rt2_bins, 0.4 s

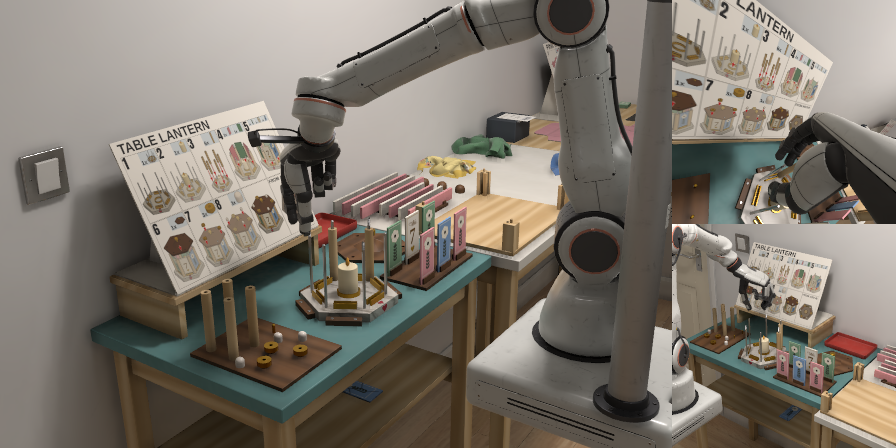R 594 86 194, 1 -3 -100, 78 -63 3, 38, tips 21 37 177, 33 96 178, 9 97 178, -14 57 94, -30 55 84. Base. Camera -338 1160 720, 58 -73 -35, -79 -61 -3

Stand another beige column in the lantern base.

0 118 204 116 131 128 106 183 128 128 128 128 128 128 128 128 128 128 128 128 128 128 128 128 128 128
